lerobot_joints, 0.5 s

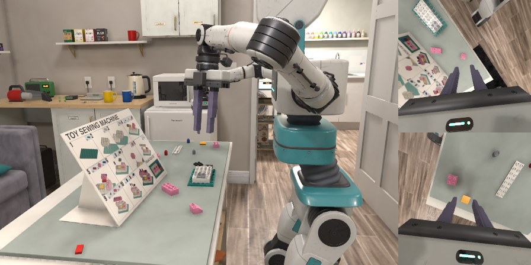R joints 107 71 -116 93 -88 80 -85, 453 -458 908, 1 -5 -100, 96 27 0, 49. L joints 134 56 -109 121 -66 97 -57, 363 254 1091, 6 9 -99, -88 47 -1, 35. Torso joints 366. Base. Camera 244 1165 1303, 14 -96 -24, -99 -14 -2
{"right_j1.pos": 107.0, "right_j2.pos": 71.0, "right_j3.pos": -116.0, "right_j4.pos": 92.9, "right_j5.pos": -87.9, "right_j6.pos": 80.3, "right_j7.pos": -85.2, "right_grip.pos": 38, "left_j1.pos": 133.8, "left_j2.pos": 55.5, "left_j3.pos": -108.6, "left_j4.pos": 120.8, "left_j5.pos": -65.9, "left_j6.pos": 96.8, "left_j7.pos": -56.6, "left_grip.pos": 27, "t1.pos": 366.4, "forward.pos": 0.0, "left.pos": 0.0, "turn_left.pos": 0.0}

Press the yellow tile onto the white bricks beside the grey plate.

{"right_j1.pos": 102.6, "right_j2.pos": 68.9, "right_j3.pos": -116.3, "right_j4.pos": 84.8, "right_j5.pos": -84.6, "right_j6.pos": 75.9, "right_j7.pos": -80.7, "right_grip.pos": 38, "left_j1.pos": 140.6, "left_j2.pos": 63.1, "left_j3.pos": -106.6, "left_j4.pos": 119.5, "left_j5.pos": -66.2, "left_j6.pos": 106.7, "left_j7.pos": -76.3, "left_grip.pos": 27, "t1.pos": 365.9, "forward.pos": 0.0, "left.pos": 0.0, "turn_left.pos": 0.0}
